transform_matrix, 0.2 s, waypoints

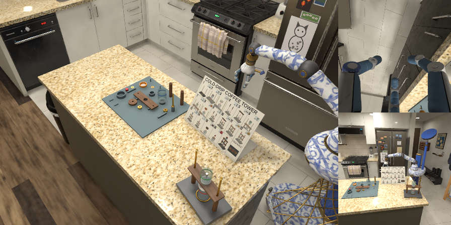R 482 -492 122, 7 -7 -99, 87 49 3, 66, tips 0 -41 146, 36 20 146, -35 21 146. Base. Camera 955 920 1163, 0 -73 -68, -100 0 0
matrix: -0.489 0.870 0.072 0.482 0.867 0.493 -0.071 -0.492 -0.097 0.027 -0.995 0.122; gripper: 0.066; thumb: 0.000 -0.041 0.146; index: 0.036 0.020 0.146; middle: -0.035 0.021 0.146
base: 0.000 0.000 0.000

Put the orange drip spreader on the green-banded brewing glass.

matrix: -0.489 0.870 0.071 0.482 0.867 0.493 -0.070 -0.492 -0.096 0.027 -0.995 0.121; gripper: 0.067; index: 0.036 0.021 0.146
base: 0.010 -0.026 0.026
